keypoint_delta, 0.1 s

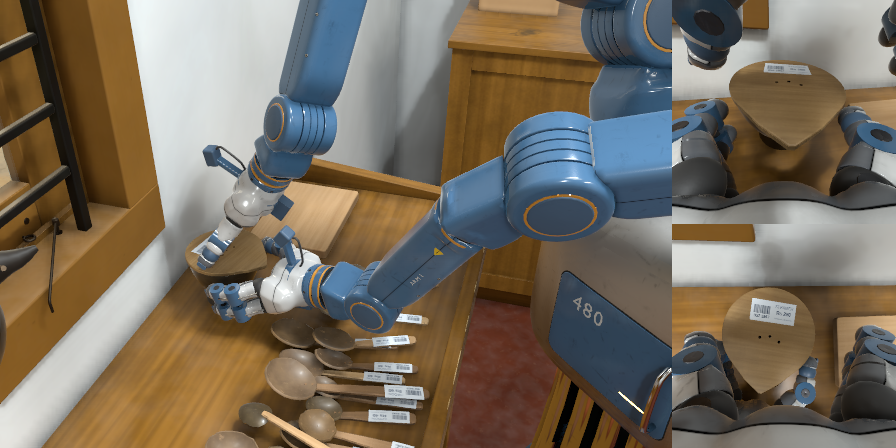R -147 547 831, -47 85 26, 39 -7 92, 115, tips 0 -77 113, 15 76 115, -15 76 115. L -131 609 800, -84 20 50, 49 -13 86, 103, tips 0 64 116, 15 -62 117, -15 -62 117. Camera 1448, 0 55 84, 100 1 0

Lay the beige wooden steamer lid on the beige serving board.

R494503494498498501498498501t500499500i500500500m500500500 L492505500513492511496493511t500500500i500499500m500499500
